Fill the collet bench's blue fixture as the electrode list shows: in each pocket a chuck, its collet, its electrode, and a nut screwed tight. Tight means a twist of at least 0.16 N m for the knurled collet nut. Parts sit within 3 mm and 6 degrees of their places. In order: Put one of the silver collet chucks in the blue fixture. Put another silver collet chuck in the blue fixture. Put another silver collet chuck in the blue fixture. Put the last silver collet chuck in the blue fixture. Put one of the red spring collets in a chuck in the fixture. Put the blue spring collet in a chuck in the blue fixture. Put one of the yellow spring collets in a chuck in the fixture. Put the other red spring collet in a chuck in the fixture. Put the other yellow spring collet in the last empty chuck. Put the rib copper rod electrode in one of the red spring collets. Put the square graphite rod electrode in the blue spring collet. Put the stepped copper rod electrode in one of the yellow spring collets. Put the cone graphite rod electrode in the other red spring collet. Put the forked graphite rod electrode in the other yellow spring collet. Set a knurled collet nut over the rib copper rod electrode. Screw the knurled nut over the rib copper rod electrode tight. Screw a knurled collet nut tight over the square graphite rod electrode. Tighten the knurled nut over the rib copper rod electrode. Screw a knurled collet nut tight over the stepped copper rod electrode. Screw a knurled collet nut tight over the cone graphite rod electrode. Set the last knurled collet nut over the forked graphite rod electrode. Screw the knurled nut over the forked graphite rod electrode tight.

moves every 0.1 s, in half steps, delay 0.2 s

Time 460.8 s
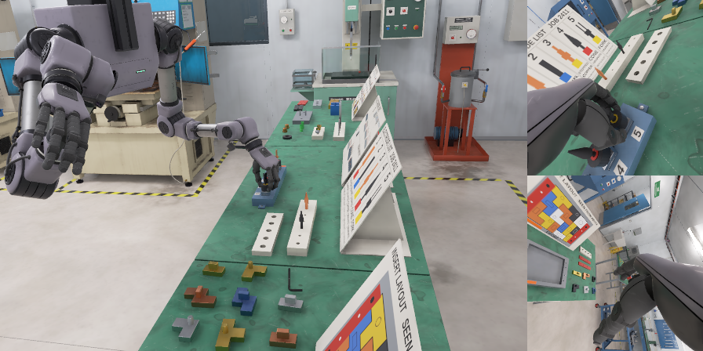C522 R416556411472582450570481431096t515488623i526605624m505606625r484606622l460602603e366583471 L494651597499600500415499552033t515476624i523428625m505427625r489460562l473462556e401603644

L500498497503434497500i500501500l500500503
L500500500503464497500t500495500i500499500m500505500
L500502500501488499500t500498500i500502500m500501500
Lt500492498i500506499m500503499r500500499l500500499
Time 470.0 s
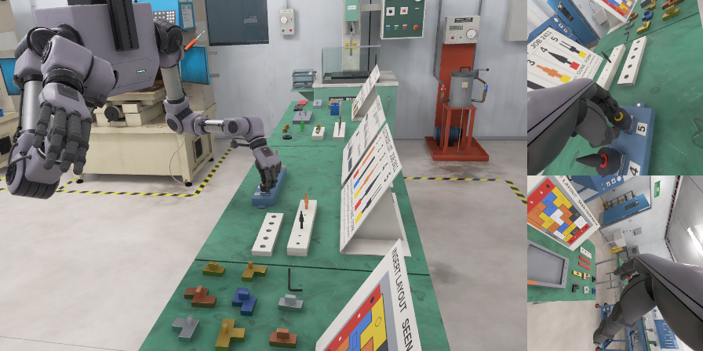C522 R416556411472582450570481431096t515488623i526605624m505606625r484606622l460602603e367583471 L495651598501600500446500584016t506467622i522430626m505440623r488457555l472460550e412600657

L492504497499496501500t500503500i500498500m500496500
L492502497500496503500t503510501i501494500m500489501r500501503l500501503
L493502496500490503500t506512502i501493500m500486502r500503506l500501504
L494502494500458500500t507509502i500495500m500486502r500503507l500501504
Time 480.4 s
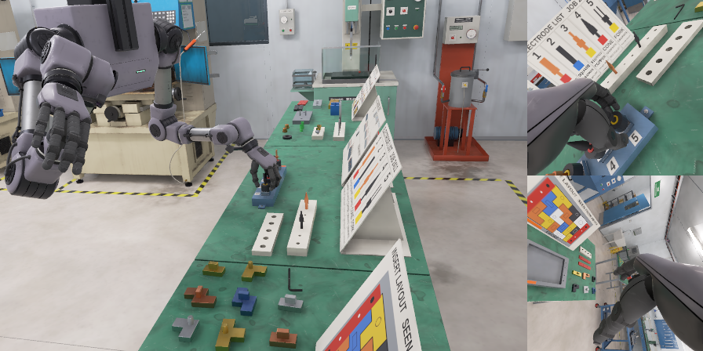C522 R416556411472582450570481431096t515488623i526605624m505606625r484606622l460602603e367583471 L494649597500600500413500549045t515483625i523423625m505424625r489460566l473463559e400603642

L501414501
L501400501
L501400499
L500406497
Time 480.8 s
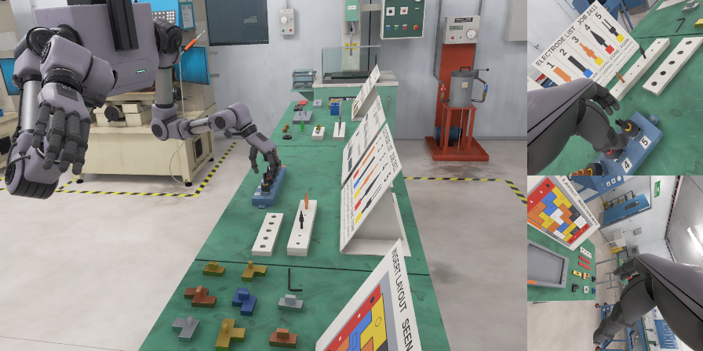C522 R416556411472582450570481431096t515488623i526605624m505606625r484606622l460602603e367583471 L494632597500600500413500549045t515483625i523423625m505424625r489460566l473463559e403604643

L500424500
L500438500
L500458500
L501476499
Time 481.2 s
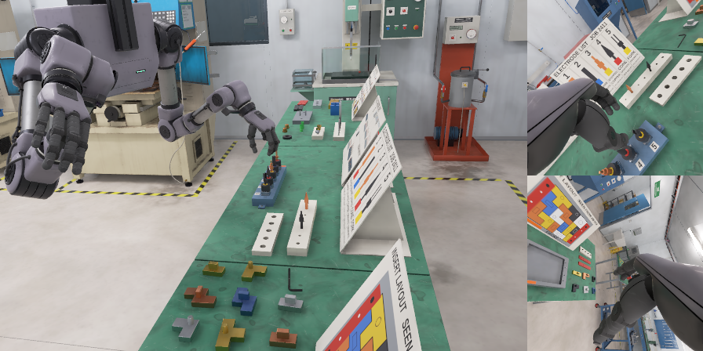C522 R416556411472582450570481431096t515488623i526605624m505606625r484606622l460602603e367583471 L494615597500600500413500549045t515483625i523423625m505424625r489460566l473463559e410605642

L500490500
hold
hold
hold
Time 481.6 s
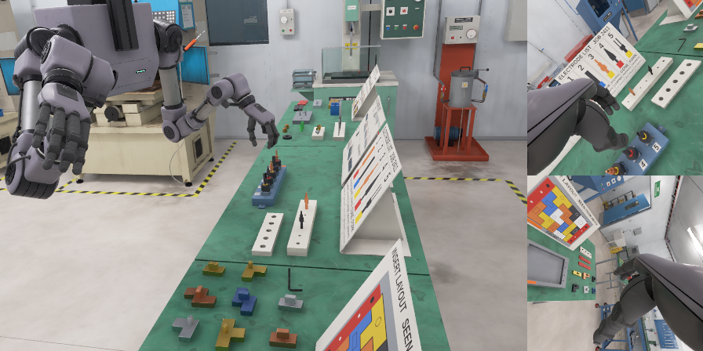C522 R416556411472582450570481431096t515488623i526605624m505606625r484606622l460602603e367583471 L494611597500600500413500549045t515483625i523423625m505424625r489460566l473463559e413605641

hold
hold
hold
hold
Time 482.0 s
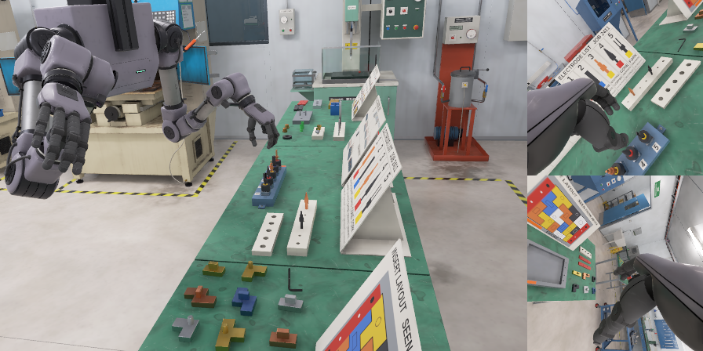C522 R416556411472582450570481431096t515488623i526605624m505606625r484606622l460602603e367583471 L494611597500600500413500549045t515483625i523423625m505424625r489460566l473463559e413605641

hold
hold
hold
hold
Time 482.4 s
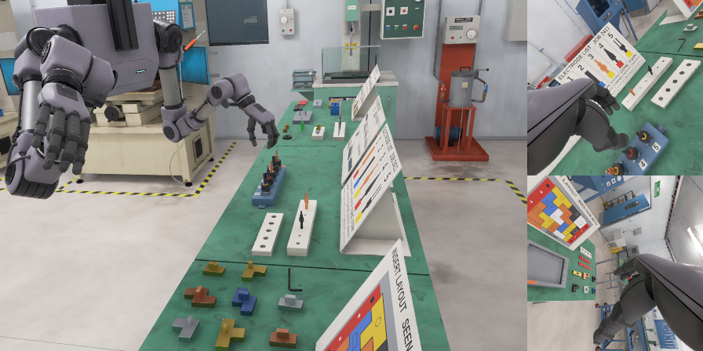C522 R416556411472582450570481431096t515488623i526605624m505606625r484606622l460602603e367583471 L494611597500600500413500549045t515483625i523423625m505424625r489460566l473463559e413605641

done
